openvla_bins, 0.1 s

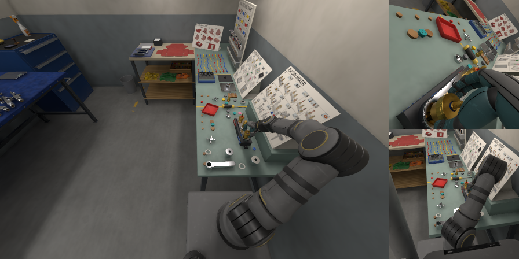R 327 23 802, 1 66 75, -19 -74 65, 44, tips 12 11 105, 20 68 106, 5 67 106. Base. Head 0 50. Camera 1516, 0 -64 -77

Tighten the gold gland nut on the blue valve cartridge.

128 128 128 128 101 96 140 128 128 128 128 128 128 128 128 128 128 128 128 128 128
